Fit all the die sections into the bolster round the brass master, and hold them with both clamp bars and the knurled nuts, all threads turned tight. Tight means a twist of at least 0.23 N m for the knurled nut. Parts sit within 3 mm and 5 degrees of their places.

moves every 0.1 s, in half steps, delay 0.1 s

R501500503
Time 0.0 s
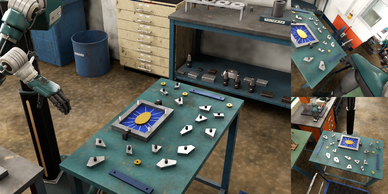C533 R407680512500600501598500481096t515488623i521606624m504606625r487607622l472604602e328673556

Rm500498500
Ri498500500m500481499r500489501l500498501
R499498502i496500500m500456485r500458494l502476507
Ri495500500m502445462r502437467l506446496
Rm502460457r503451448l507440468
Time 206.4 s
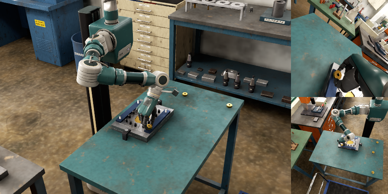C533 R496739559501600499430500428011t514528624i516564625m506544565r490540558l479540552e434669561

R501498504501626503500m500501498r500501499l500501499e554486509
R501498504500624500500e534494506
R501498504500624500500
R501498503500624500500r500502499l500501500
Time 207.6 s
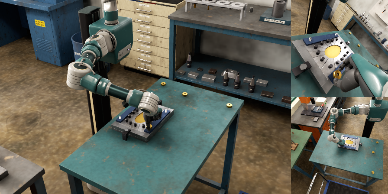C533 R497739559498600499527502596011t515528624i516564625m506545563r490543556l478542551e423672561

R497498501499622497500
R497498503499612497500
R497498503499600497500
R499498504499580497500
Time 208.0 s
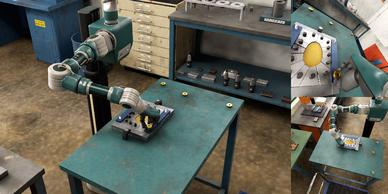C533 R497739559499600500589501546011t515529624i515564625m506545563r490543556l478542551e401676565

R501498504499544497500
hold
hold
Rt503511497i501489497
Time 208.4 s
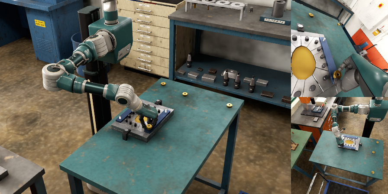C533 R497739559500600501598500520011t515529624i515564625m506545563r490543556l478542551e394678568

Rt503506499i500494499
hold
R498498506
Rr500500501
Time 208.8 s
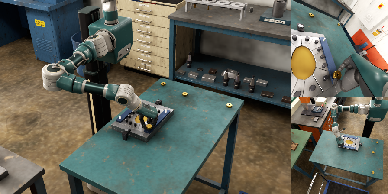C533 R497739559501600500598499520012t515528624i515564626m506545563r490543556l478542551e394678568

hold
Rt502508498i501491498
Rt503510497i502490497
R501498504499496502500t502506498i501494498
R501498504499486502500t500501500i500499500
R499496504500466500500t500499500i500501500
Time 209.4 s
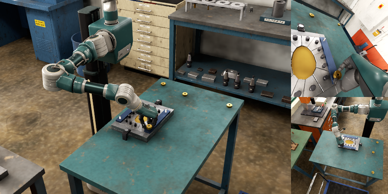C533 R497739559500600500597500522012t516528624i515565625m506545563r490543557l478542551e395677568

R499494504500436500500t500499500i500502500
R499494502500412500500t500498500i500502500
R501496503500394500500t500497500i500502500e589478472
R501498503500384500500t499496500i500504500m500499503r500499502l500499502
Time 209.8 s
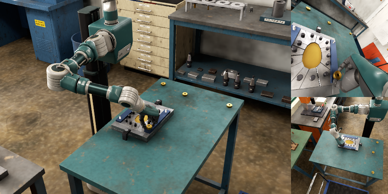C533 R497738559499600499582501558016t516526624i515567626m506545563r490543557l478542551e401676565

R501498504500378500500t499498500m500499506r500498506l500499503
R498500506500376500500m500500506r500499504l501498505e618484485
R499498504500376500500m500500506r500500504l501499503
R499496504499376502500i500499500m500500502r500500502l500500502
